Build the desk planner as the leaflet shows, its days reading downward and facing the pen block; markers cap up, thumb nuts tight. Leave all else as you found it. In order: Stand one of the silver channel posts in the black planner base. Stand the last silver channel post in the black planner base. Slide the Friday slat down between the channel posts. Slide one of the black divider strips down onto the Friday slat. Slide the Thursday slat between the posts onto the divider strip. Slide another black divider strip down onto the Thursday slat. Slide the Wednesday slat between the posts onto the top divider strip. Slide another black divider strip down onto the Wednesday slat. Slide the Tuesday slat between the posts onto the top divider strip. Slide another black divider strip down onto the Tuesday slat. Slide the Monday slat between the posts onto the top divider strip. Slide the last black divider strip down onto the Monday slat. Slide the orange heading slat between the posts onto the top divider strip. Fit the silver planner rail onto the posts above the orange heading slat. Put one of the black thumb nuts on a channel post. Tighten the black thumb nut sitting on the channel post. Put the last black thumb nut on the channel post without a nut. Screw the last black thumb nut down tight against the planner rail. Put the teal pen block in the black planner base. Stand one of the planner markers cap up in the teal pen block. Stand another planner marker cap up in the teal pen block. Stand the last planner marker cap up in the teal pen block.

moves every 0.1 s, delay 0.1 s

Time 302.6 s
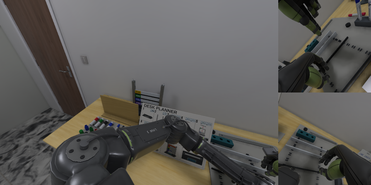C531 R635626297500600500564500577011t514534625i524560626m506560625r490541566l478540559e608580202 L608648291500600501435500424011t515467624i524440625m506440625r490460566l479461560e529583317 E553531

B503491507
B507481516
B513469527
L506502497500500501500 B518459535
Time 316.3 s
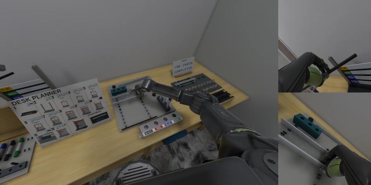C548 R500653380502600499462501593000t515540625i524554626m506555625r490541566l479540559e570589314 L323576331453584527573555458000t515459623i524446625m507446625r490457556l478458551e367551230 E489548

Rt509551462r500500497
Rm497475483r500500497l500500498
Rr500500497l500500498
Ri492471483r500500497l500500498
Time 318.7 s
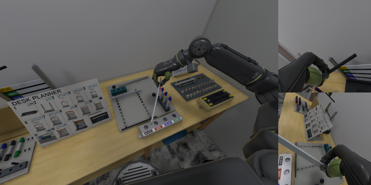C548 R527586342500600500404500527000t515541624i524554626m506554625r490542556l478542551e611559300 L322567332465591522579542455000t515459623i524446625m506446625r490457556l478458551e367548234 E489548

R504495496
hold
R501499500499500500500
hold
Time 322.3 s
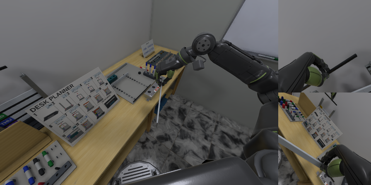C548 R529584341501600500403501523000t515541624i524554626m506554625r490543556l478542551e613558304 L322567332465591522579542455000t515459623i524447625m506446625r490457556l478458551e369548235 E489548

B481524476
B489514487
hold
hold
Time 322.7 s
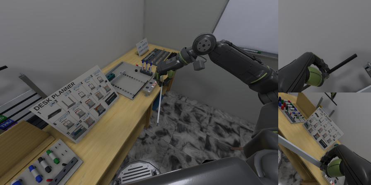C548 R529583341501600500403501523000t515541624i524554626m506554625r490543556l478542551e614558300 L323567333465591523579542455000t515459623i524447625m506446625r490457556l478458551e368548236 E489548

hold
hold
hold
hold
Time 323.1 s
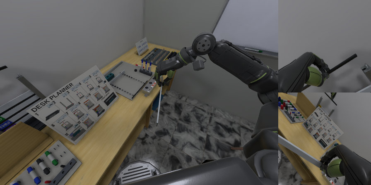C548 R528584340500600499403500523000t515541624i524554626m506554625r490543556l478542551e612558298 L322567332464591522579542454000t515459623i524447625m506446625r490457556l478458551e367548233 E489548

hold
hold
hold
hold
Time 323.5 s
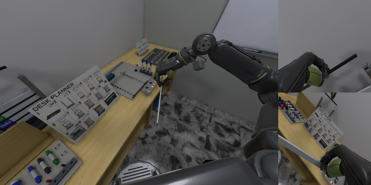C548 R529584340501600500403501523000t515541624i524554626m506554625r490543556l478542551e612558299 L322567332465591522579542455000t515459623i524447625m506446625r490457556l478458551e367548234 E489548

E505499
E523494
E553486
E587478
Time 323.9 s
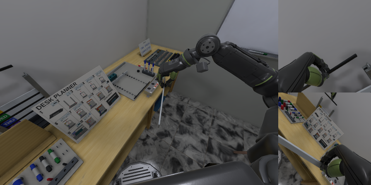C547 R534584339500600500404501528000t515541624i524554626m506554625r490543556l478542551e615558293 L328567340466591524576542451000t515459623i524447625m506446625r490457556l478458551e367548240 E491547

E616470
E635465
E643463
E638464
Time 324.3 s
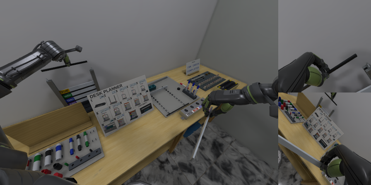C540 R581587308500600499429501570000t515541624i524554626m506554625r490543556l478542551e631561229 L401570408481591537544542420000t515459623i524447625m506446625r490457556l478458551e388551301 E520540

L500498498 E621469
E593476
E557486
hold
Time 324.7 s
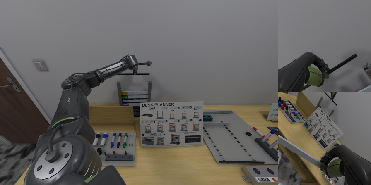C532 R609589258500600499472501596000t515541624i524554626m506554625r490543556l478542551e615564164 L499573432502591542500542409000t515459623i524447625m506446625r490457556l478458551e437554345 E549532

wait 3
Rt509549465i492469481
hold
hold
L500503499498500500500
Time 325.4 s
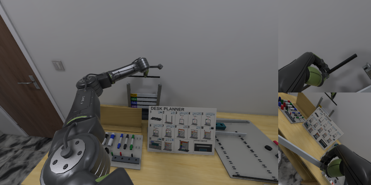C532 R611590251500600499478501597000t515541624i524554626m506554625r490543556l478542551e611564157 L512573432504591542494542409000t515459623i524447625m506446625r490457556l478458551e444554348 E552532

L501509500496500500500
L503515501493500500500
L504519502491500499500t508457471m497527480
L503516502492500499500
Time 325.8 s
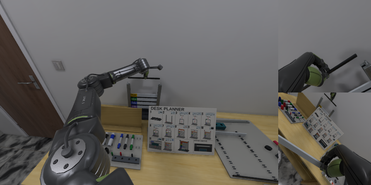C532 R611590251500600499478501597000t515541624i524554626m506554625r490543556l478542551e611564157 L513577432504593536494536407000t515459623i524447625m506446625r490457556l478458551e446554349 E552532

L501512501494500500500
L501505499
L500500498
hold
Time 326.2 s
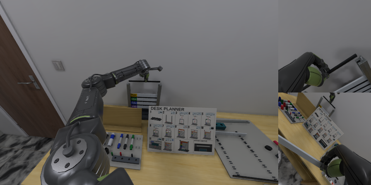C532 R611590251500600499478501597000t515541624i524554626m506554625r490543556l478542551e611564157 L514583433505596527494527404000t515459623i524447625m506446625r490457556l478458551e448555350 E552532

hold
L499500498504500500500
L499501497509500500500
L499502495512500501500
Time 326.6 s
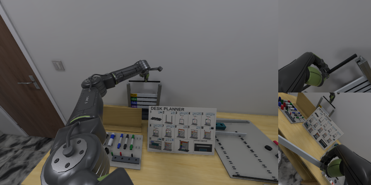C532 R611590251500600499478501597000t515541624i524554626m506554625r490543556l478542551e611564157 L514584433505595529494530405000t515459623i524447625m506446625r490457556l478458551e448555350 E552532

L499502494514500501500
L498502494515499500500
L498502494515499500500
L500502495513500501500
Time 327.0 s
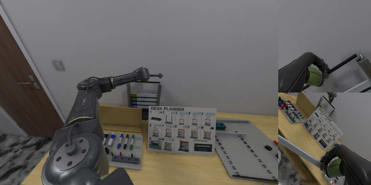C532 R611590251500600499478501597000t515541624i524554626m506554625r490543556l478542551e611564157 L513585432504588548495548412000t515459623i524447625m506446625r490457556l478458551e443557348 E552532

L500502496510500501500
L499503497506500500500
L499505498
L499505499
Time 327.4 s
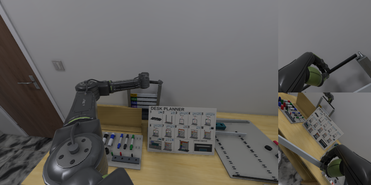C532 R611590251500600499478501597000t515541624i524554626m506554625r490543556l478542551e611564157 L513586431503580561494561421000t515459623i524447625m506446625r490457556l478458551e441559347 E552532

L500504499
L502503498
L504501498
L503501498500500499500
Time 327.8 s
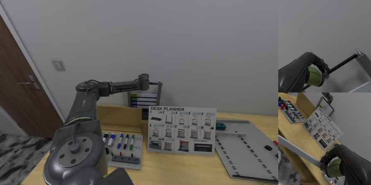C532 R611590251500600499478501597000t515541624i524554626m506554625r490543556l478542551e611564157 L513589431503579561494561421000t515459623i524447625m506446625r490457556l478458551e441560347 E552532

L500501499500500498500
L499501499499500498500
L498501500497500498500
L498500501493500500500
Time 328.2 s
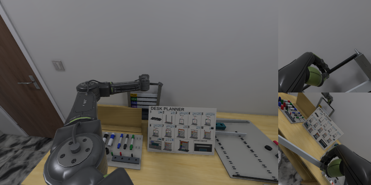C532 R611590251500600499478501597000t515541624i524554626m506554625r490543556l478542551e611564157 L514590431505580560496560420000t515459623i524447625m506446625r490457556l478458551e441560348 E552532

L498500502488500501500
L499500502484500501500
L499500503482500501500
L499500504482500502500
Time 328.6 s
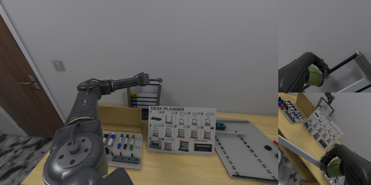C532 R611590251500600499478500597000t515541624i524554626m506554625r490543556l478542551e611564158 L514590432505588546496547412000t515459623i524447625m506446625r490457556l478458551e443559348 E552532

Re500500500 L499500503483500502500e517491505
L500499501489500501500
L500498499
hold
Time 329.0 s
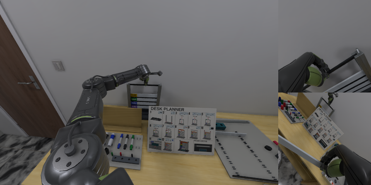C532 R611590251500600499478501597000t515541624i524554626m506554625r490543556l478542551e611564157 L513591433503597525495525403000t515459623i524447625m506446625r490457556l478458551e449556350 E552532

hold
L499499500496500500500
L500502501490500500500
L501508501489500500500
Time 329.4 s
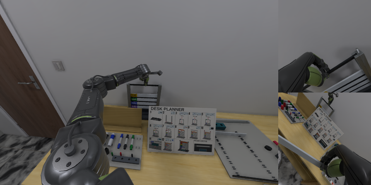C532 R611590251500600499478501597000t515541624i524554626m506554625r490543556l478542551e611564157 L513592433503598522495522403000t515459623i524447625m506446625r490457556l478458551e450556350 E552532

R500499499 L501515501491500501500
Rt509548466m498474482 L500526500494500501500
L499534499
L498530498i492530481
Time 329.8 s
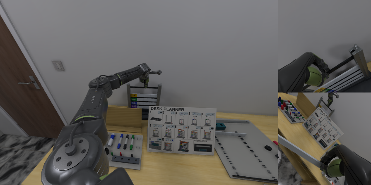C532 R611590251500600499478501597000t515541624i524554626m506554625r490543556l478542551e610564157 L514599433502600508494508400000t515459623i524447625m506446625r490457556l478458551e455557351 E552532

L499522498
L500514499
L500508499
L500503498
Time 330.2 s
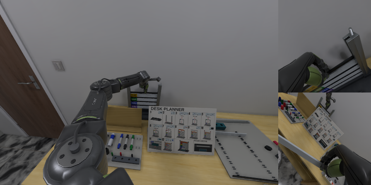C532 R611590251500600499478501597000t515541624i524554626m506554625r490543556l478542551e611564157 L513610433502600508495508400000t515459623i523447625m506446625r490457556l478458551e455561351 E552532

hold
hold
hold
R495498504500498501500 Lt504476489i496516492m498515491
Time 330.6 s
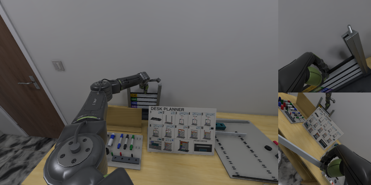C532 R611590251500600499478501597000t515541624i524554626m506554625r490543556l478542551e611564157 L513612433502600508495508400000t515459623i523447625m506446625r490457556l478458551e455561351 E552532

R490497510499495502500 Lt499500500i500501500m500501500
R483495518498492503500 L500499499t500502500i501498500m499498500
R477494525497490505500 Lt500503499i503495500m499496500
R471493532497487507500 Lt500509500i502489500m500489500r500501502l500501501
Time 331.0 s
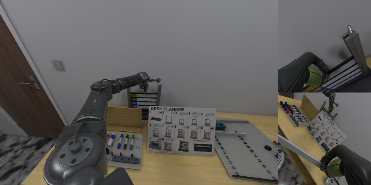C532 R605589257496600497469502595000t515541624i524554626m506554625r490543556l478542551e613565164 L513612433502600508495508400003t515463624i522445625m507444625r490457556l478458551e455561352 E552532

R466492538497484507500 L499497499t501511501i501489500m499489500r500504504l501503503
R463492541496483507500e505497561 L499490499t500507501i501493500m499493500r500501505l501502505
R462491541496483508500e500495563 L499482496i500498500r500501503
R462491541496483508500 L499478484r500499504l500500502e489492498
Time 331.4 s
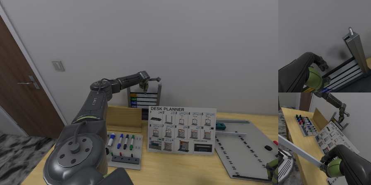C532 R590586274487599489447503585000t515541624i524554626m506554625r490543556l478542551e616564187 L513609433502600508495508400023t515472624i524434625m506434625r490459560l479461555e455560351 E552532

R462491541496483508500 L498478470r500499503l500500502e480492496
R462491540496484508500i492468480 L497481456500501500500r500499503e473495494
R464492538497484507500 L498484447499503500500r500500502l500500502e471497490
R468493534498486506500 L503481443498508499500e474497489
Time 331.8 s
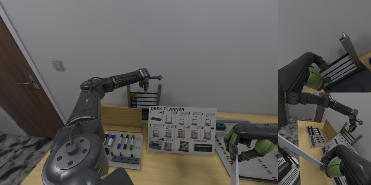C532 R574582292479595478427500569000t515541624i524554626m506554625r490543556l478542551e611562215 L513601418502600508493508401023t515472624i524434625m506434625r490458564l478461557e446558349 E552532

R474494528498489506500 L507478443497514499500r500501501l500500502e478497490
R482495519498492504500 L509475443496518500500e482497492
R488496512499494503500 L510473443495519500500r500501501
R494498505 L512473443495520499500
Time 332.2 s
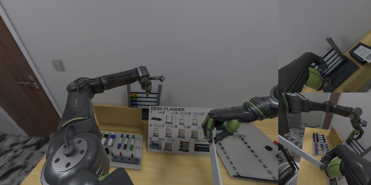C532 R564580303476593471417497556000t515541624i524554626m506554625r490543556l478542551e601560234 L516592394504600504472505404023t515472624i524434625m506434625r490459565l478461559e435556344 E552532

L512474444495521499500
L511473443495521499500l501500500
L511473443495521499500
L512473443495521499500
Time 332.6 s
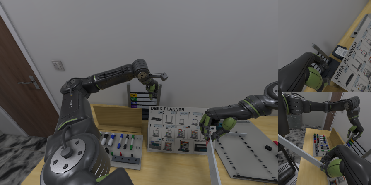C532 R563580304476592471417496555000t515541624i524554626m506554625r490543556l478542551e599559237 L521581370506600496445500416023t515472624i524434625m506434625r490460566l479461559e431555342 E552532

L512473444495521499500
L513475443495522499500
L515477442495523499500e514490506
L516479442494525499500
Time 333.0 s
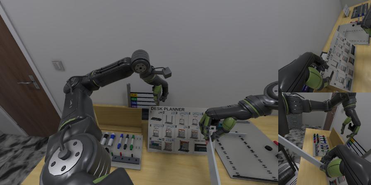C532 R563580304476592471417496555000t515541624i524554626m506554625r490543556l478542551e599559237 L526570346505599489422496438023t515472624i524434625m506434625r490460566l479461559e434553344 E552532

L517482441494527499500
L519486442494529499500
L521489442493531499500
L522493445493531498500
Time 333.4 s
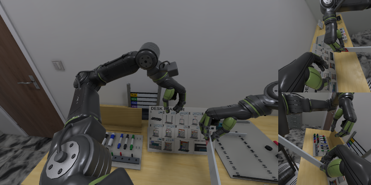C532 R563580304476593471417496555000t515541624i524554626m506554625r490543556l478542551e599559237 L533564321499598480403494475023t515472624i524434625m506434625r490460566l479461559e444548347 E552532

L523496447493532498500e538494508
L523498448493532498500e542496507
L522499450493530498500e547497504
L519499455494527499500
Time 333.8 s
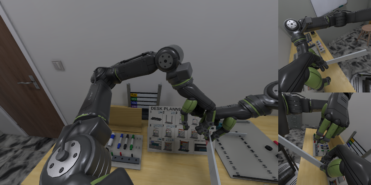C532 R563580304476593471417496555000t515541624i524554626m506554625r490543556l478542551e599559237 L543562299490596474403496522023t515472624i524434625m506434625r490460566l479461559e461545351 E552532

R499499498 L516500462495523499500
L511500473496516499500
L507499482497510499500
L503498490498505499500
